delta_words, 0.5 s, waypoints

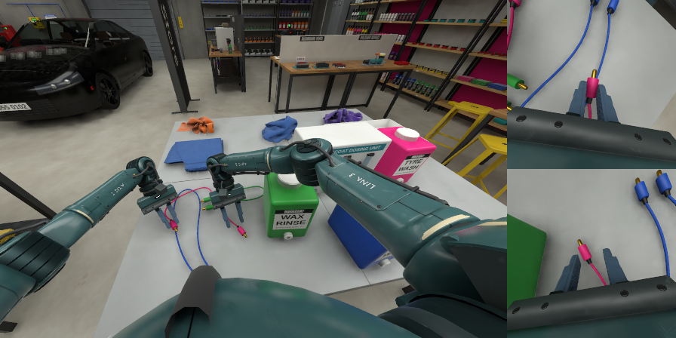R -66 529 318, 22 85 -48, -91 1 -41, 38. L -282 528 312, 35 84 -42, -77 -1 -64, 17. Base. Head -15 42. Camera 587, 0 67 74, 100 0 0

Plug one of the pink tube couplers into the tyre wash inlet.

R right 18 down 40 near 8 ccw 1 L right 0 close 17 B500500500
